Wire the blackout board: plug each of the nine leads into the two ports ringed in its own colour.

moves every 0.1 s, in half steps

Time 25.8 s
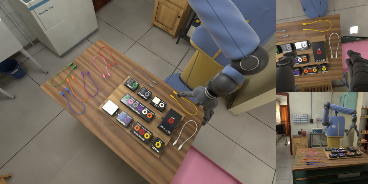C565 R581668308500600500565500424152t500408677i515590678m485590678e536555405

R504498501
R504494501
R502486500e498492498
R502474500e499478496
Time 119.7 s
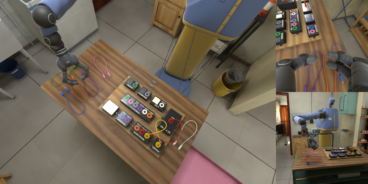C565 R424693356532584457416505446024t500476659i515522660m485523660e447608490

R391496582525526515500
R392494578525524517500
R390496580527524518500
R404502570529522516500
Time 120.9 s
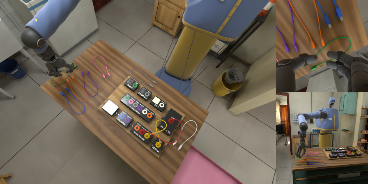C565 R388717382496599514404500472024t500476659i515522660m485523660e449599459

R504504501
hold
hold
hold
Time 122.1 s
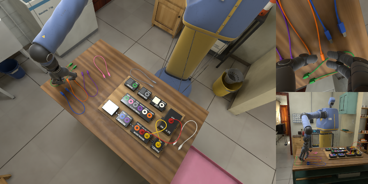C565 R392726372496599515405500470024t500476659i515522660m485523660e453599445

R506518499
R504516503
R504512503
R504508501
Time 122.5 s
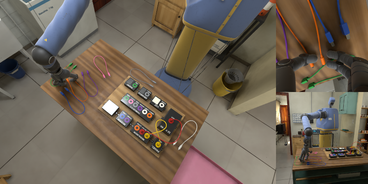C565 R392730372496599515405500469024t500476659i515522660m485523660e453601443

R504504503
hold
R504498503
hold
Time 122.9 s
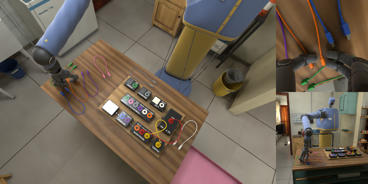C565 R392730372496599514405500469024t500476659i515522660m485523660e453602443

hold
Rt500505500i500497501m500496500
Rt500506500i500496501m500495500
hold
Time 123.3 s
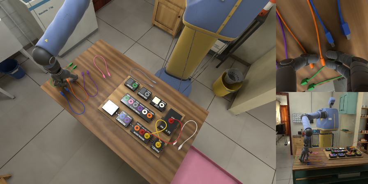C565 R392730372496599514405500470016t500481659i515519660m485520660e453602443

Rt500504500i500495500m500495500
Ri500495500m500495500
Rt500503500m500495500
Rt500503500i500496501m500495500
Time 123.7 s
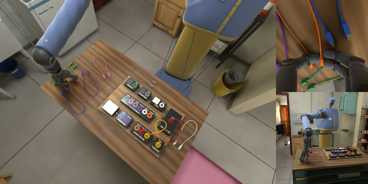C565 R392731372496599514405500470008t500484659i515514659m485515660e453602443

Rt500504500i500496501m500495500
R504498503t500498500i500496501m500499500
R504500503i500495501m500501500
Ri500495501
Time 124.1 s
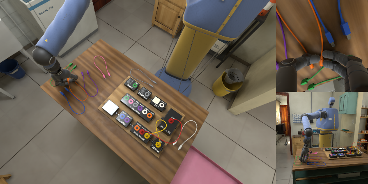C565 R392731372496599514405500469005t500483659i515510660m485513660e453602443

R504500501i500496501
Ri500496501
Rt500501500i500499501
R504500503t500508496i500496498m500494497
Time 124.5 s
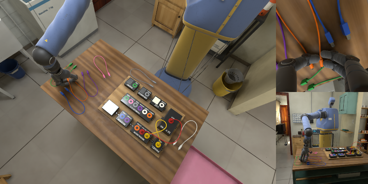C565 R392731372496599514405500470004t500483659i515505659m485514660e453602443

Rt500515492i500492495m500488494
Rt500519488i500487492m500484491
R505500503
Rt500518489m500485492
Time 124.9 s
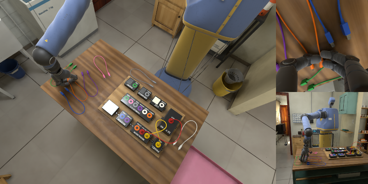C565 R392731372496599514405500470000t500486658i515504658m485512659e453602443

Ri500487493
Rm500484492
Ri500486492
hold
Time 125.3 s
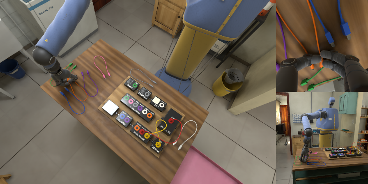C565 R392731372496599514405500470000t500487658i515504659m485512660e453602443

R504496501500500500500
hold
Rt500518488m500483491
hold
